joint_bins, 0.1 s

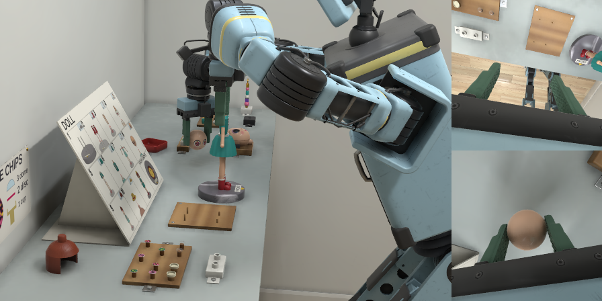R joints 114 44 -89 98 -92 90 -74, 529 -233 76, 1 0 -100, -79 -61 -1, 55. L joints 141 51 -87 114 -65 103 -114, 417 230 271, -1 -1 -100, -1 -100 1, 80. Torso joints 412. Base. Camera 275 1758 657, 8 -95 -29, -99 -10 4

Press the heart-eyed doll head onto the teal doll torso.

136 127 122 129 132 125 97 106 130 128 129 127 129 130 128 185 125 128 128 128
